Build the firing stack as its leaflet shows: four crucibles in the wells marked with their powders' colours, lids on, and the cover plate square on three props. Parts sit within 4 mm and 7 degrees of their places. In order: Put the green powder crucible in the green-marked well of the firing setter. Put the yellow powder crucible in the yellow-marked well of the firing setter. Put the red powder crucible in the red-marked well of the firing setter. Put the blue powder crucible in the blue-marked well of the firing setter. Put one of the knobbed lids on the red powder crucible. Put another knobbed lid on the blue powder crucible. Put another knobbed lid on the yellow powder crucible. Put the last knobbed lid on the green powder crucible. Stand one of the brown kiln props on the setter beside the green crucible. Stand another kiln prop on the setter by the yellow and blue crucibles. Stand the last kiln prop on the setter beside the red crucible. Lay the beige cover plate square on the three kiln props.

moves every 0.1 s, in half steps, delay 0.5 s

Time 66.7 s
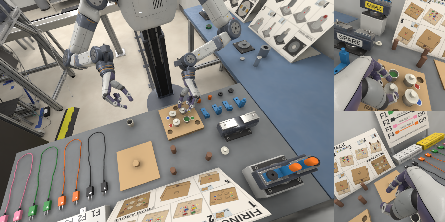C557 R446617339571559461452500412012t515528625i515566626m507543574r490541566l479539560e357620420 L502652351448564444427500568014t515474625i515433626m506457571r490459563l479460557e569626451

L576462427520504481500e523434445
L580468424521506478500e517432444
L580472424521506478500e509434444
L579476422523506478500
L581480422523504476500
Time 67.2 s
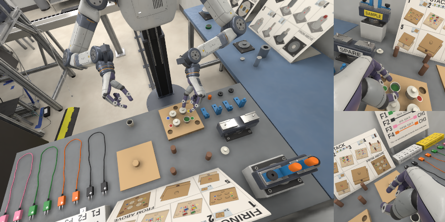C557 R446617339571559461452500412012t515528625i515566626m507543574r490541566l479539560e357620420 L509643344452570448427501569014t515473625i515432626m506457574r490459565l479461559e572620446

L579488422523504476500
L581494422521504476500
L574506427518504481500
L565518440514504484500
L547532457511502487500e464480464
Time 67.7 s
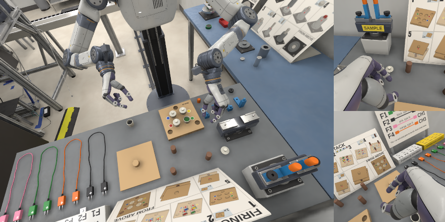C557 R446617339571559461452500412012t515528625i515566626m507543574r490541566l479539560e357620421 L529637326464586465431500572014t515473625i515433626m506456574r490459566l479461560e576604432

L529538474506502490500
L512532489503500495500
L503516497501500498500
hold
L500500500
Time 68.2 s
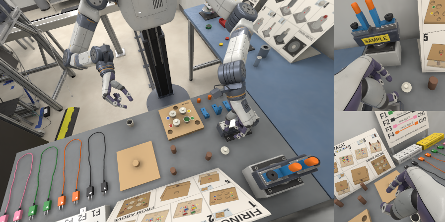C557 R446617339571559461452500412012t515528625i515566626m507543574r490541566l479539560e357620420 L547639310478596481434499575014t515473625i515433626m506456574r490459566l479461560e568593419

hold
L495506497
L484520487
L474536480
L469548475
L471554476
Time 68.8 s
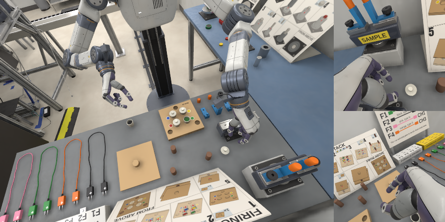C557 R446617339571559461452500412012t515528625i515566626m507543574r490541566l479539560e357620420 L550643307481597483434500575014t515473625i515433626m506456574r490459566l479461560e564592415

L479552483
L489546490
L497534497
L500524500
L500512500
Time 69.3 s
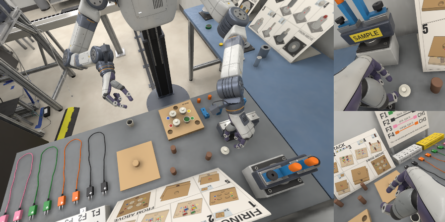C557 R446617339571559461452500412012t515528625i515566626m507543574r490541566l479539560e357620420 L546649304480597483434500575014t515473625i515433626m506456574r490459566l479461560e557594412

hold
L500500500
hold
Lt500497500i500504500
Lt500494500i501506500
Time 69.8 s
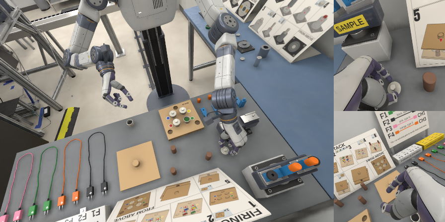C557 R446617339571559461452500412012t515528625i515566626m507543574r490541566l479539560e357620420 L543659302481597483434500575014t515473625i515433626m506456574r490459566l479461560e548597409

Li501507500
Lt500495500i501507500
Lt499495500i500506500
Lt499495500
Lt500496498i500505498m500500499l500500499
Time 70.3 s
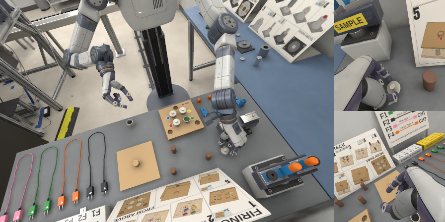C557 R446617339571559461452500412012t515528625i515566626m507543574r490541566l479539560e357620420 L543660302481597483434500575013t515473625i515433626m506456574r490459566l479461560e548597409

Li501505498m500500497r500500498l500500498
Lr500500497l500500497
L500488500m500500497r500500497
L498468500m500500497r500500497l500499498
L488442511r500499498
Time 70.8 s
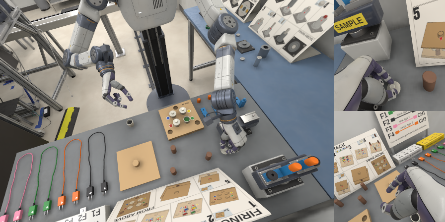C557 R446617339571559461452500412012t515528625i515566626m507543574r490541566l479539560e357620420 L543660302481597483434500575003t515466625i516441626m506456574r490459566l479461560e548597409

L473426525500498500500t501496499m500500498l500499499e551482516
L454430545500496500500e555488521
L433446562500494500500e545498524
L420472576500494500500e533514525
L415490581500494502500e520520522
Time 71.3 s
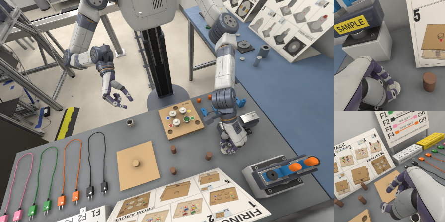C557 R446617339571559461452500412012t515528625i515566626m507543574r490541566l479539560e357620420 L543658302481597483434500575003t515467624i516442626m506456570r490460562l479461556e549596410

L416504583502496501500e509526518
L414510584502496501500e500528515
L420514576502496500500e492526508
L425516569502496500500
L441516554
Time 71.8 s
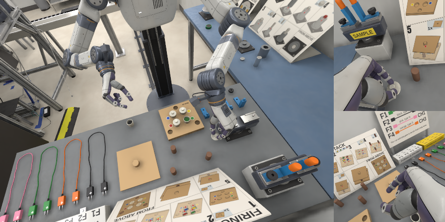C557 R446617339571559461452500412012t515528625i515566626m507543574r490541566l479539560e357620420 L531643313482597481431501573003t515467624i516442626m507456568r490459561l478460555e561595415

L456518540
L475514523500498500500
hold
L497502503
hold
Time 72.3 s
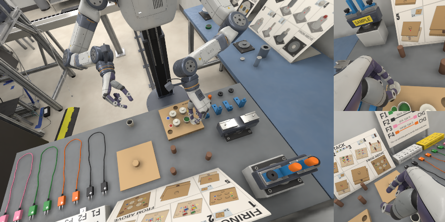C557 R446617339571559461452500412012t515528625i515566626m507543574r490541566l479539560e357620420 L511645332482597481428501570003t515467624i516442626m507456568r490459561l478460555e561602418

hold
L502504500
L501508498
L502514500
L500516500
L502514500
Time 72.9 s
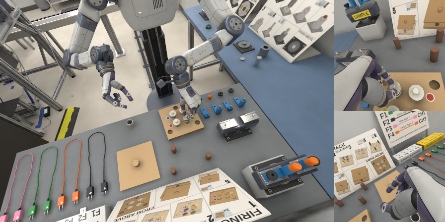C557 R446617339571559461452500412012t515528625i515566626m507543574r490541566l479539560e357620420 L505648338483597481428501569003t515467624i516442626m507456568r490459561l478460555e559605419

L500510500
hold
hold
hold
L500500500500498500500t501497500i500503499
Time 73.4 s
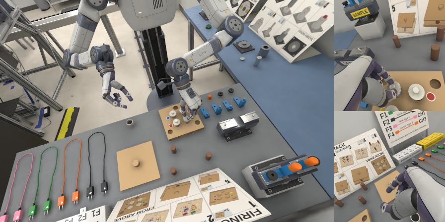C557 R446617339571559461452500412012t515528625i515566626m507543574r490541566l479539560e357620420 L506650338483597481428501569003t515467624i516442626m507456568r490459561l478460555e559606419

L500498500500496500500t500499500i500501500
Lt500501500i500499500
Lt500503500i500497500
Lt500505500i500495500
Lt500506500i499492500m500500502r500500502l500500502
Lt500503500
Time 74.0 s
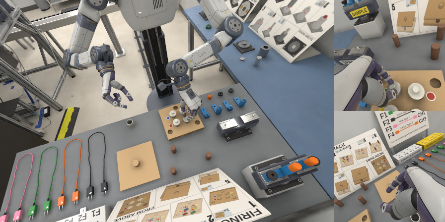C557 R446617339571559461452500412012t515528625i515566626m507543574r490541566l479539560e357620420 L506651338483597481427501569003t515467624i516442626m507456568r490459561l478460555e558606420

L500498500t500502500m500500502
L500484498497500505500t500502500i500497500m500500502r500500502l500500501
L500466492492500508500m500500502l500500501e513488501
L497460478485500514500m500500502r500500502e515488502
L491464463478502520500m500500502r500501501
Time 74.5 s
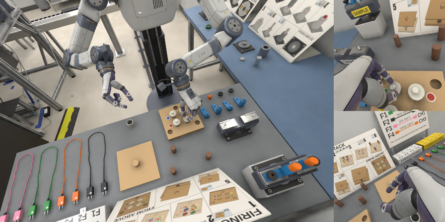C557 R446617339571559461452500412012t515528625i515566626m507543574r490541566l479539560e357620420 L506651338483597481426501568010t515472624i516437626m507456569r490459561l478460556e558606419

L486478454475502525500r500501501l501501501
L488488452473502525500r500501501
L488498452473500525500
L487500450471500526500
L485502448471500526500
